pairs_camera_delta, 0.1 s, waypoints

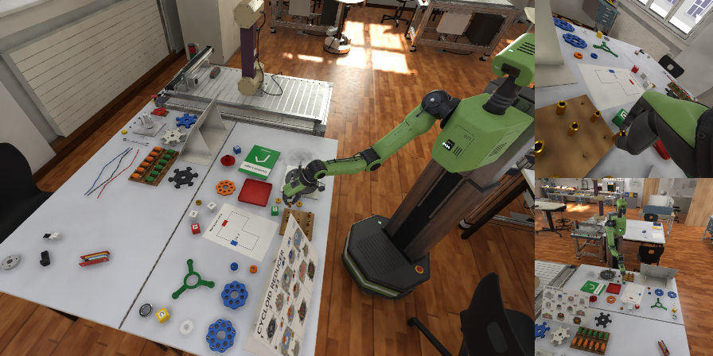R 109 118 1243, -4 67 74, -98 13 -17, 3, tips 15 34 124, 16 59 125, 7 44 70, -10 40 61. Base. Camera 1789, 3 -67 -74

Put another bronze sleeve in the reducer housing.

position x=+15 y=-70 z=+18 rotation rx=-0.2 ry=+7.1 rz=+7.7 grip=-3 thumb thumb_x=+1 thumb_y=+10 thumb_z=-3 index index_x=+2 index_y=-11 index_z=-4 middle middle_x=+0 middle_y=+0 middle_z=-3 ring ring_x=+0 ring_y=+1 ring_z=-3 | base forward=+0 left=+0 turn_left=+0.0
